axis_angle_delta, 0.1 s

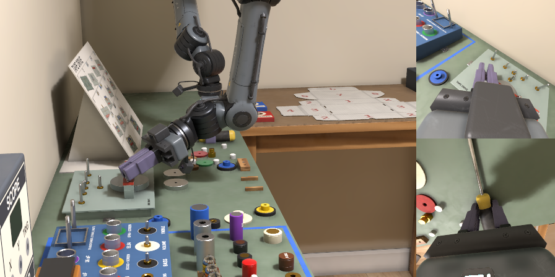R 126 -31 14, -1 0 -100, -6 -100 0, 31. L 335 445 81, 80 45 -39, 51 -86 5, 8. Base. Camera 267 1793 526, -7 -96 -27, -100 8 -2

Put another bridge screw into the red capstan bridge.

right position: 0.0 0.0 0.0; gripper: 0.0
left position: 0.0 0.0 -0.1; gripper: 0.0
